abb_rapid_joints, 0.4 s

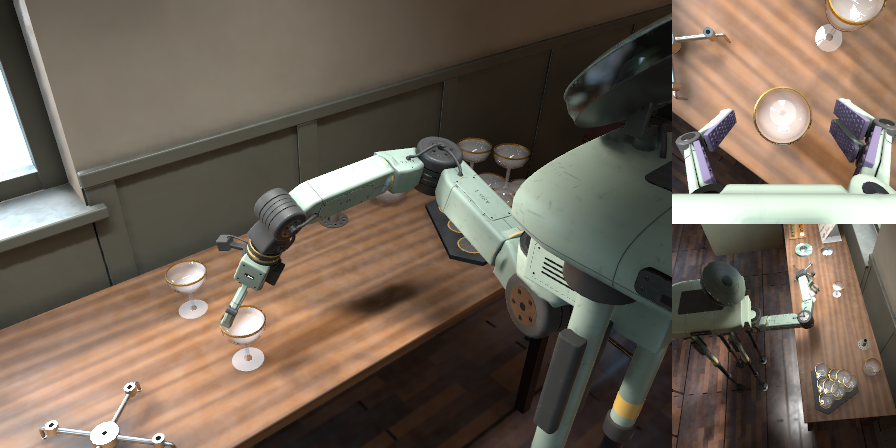R joints 17 102 -84 110 -97 78 58, 667 352 157, 33 25 -91, 61 -79 0, 114. Torso joints 604. Base. Camera -139 703 900, 68 -50 -55, -60 -80 -1
MoveAbsJ [17.3,102.3,-83.9,109.6,-97.0,78.0,57.5], vmax, fine, tool0;
g_MoveTo 113.8;
Set_torso [604.4];
Set_base [0.0,0.0,0.0];

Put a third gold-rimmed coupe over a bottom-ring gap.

MoveAbsJ [16.5,102.1,-84.4,109.2,-97.3,77.8,57.5], vmax, fine, tool0;
Set_base [-0.1,-0.2,0.0];
